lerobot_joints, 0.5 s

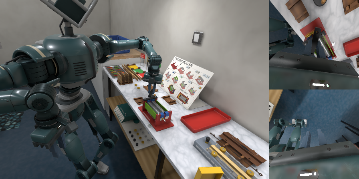R joints 93 96 -92 139 -89 90 28, 270 -346 175, 0 1 -100, 26 -96 -1, 25. L joints 96 58 -102 116 -90 82 -27, 406 240 146, 0 0 -100, 100 9 0, 17. Torso joints 405. Base. Camera 623 -551 597, -34 81 -48, 91 41 4
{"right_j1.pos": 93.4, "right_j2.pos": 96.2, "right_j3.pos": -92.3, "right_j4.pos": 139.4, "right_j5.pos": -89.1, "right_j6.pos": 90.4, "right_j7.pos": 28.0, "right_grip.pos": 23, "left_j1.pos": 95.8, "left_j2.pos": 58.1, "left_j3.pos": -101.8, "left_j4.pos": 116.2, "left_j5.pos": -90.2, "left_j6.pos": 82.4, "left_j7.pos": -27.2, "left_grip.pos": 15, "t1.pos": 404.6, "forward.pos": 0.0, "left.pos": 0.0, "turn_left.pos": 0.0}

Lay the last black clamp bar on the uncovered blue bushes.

{"right_j1.pos": 93.4, "right_j2.pos": 96.2, "right_j3.pos": -92.5, "right_j4.pos": 139.4, "right_j5.pos": -89.2, "right_j6.pos": 90.3, "right_j7.pos": 28.0, "right_grip.pos": 23, "left_j1.pos": 92.9, "left_j2.pos": 38.3, "left_j3.pos": -98.8, "left_j4.pos": 95.7, "left_j5.pos": -88.2, "left_j6.pos": 82.5, "left_j7.pos": -65.2, "left_grip.pos": 0, "t1.pos": 404.4, "forward.pos": 0.0, "left.pos": 0.0, "turn_left.pos": 0.0}
